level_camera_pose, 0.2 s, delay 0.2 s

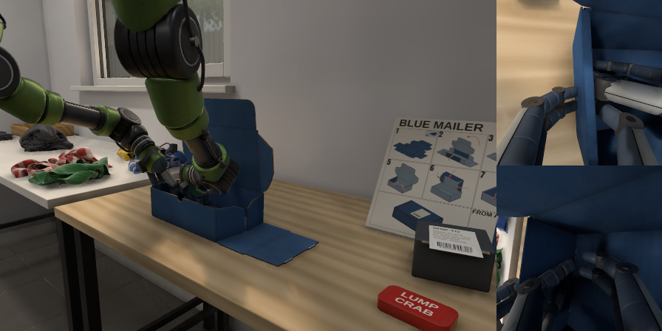R -156 306 946, -18 72 67, 73 56 -40, 7, tips 0 -14 145, 12 14 147, -12 6 144. L -208 290 937, 38 91 16, 64 -14 -76, 5, tips 0 14 143, 12 -9 143, -12 -7 144. Base. Camera 330, 0 21 98, 100 -1 0
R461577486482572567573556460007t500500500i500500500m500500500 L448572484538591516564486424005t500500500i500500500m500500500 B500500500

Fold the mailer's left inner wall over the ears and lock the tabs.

R460578486481571568572557461035t500493502m500542507 L448572484539591515564486424007t500501500i500499500m500498500
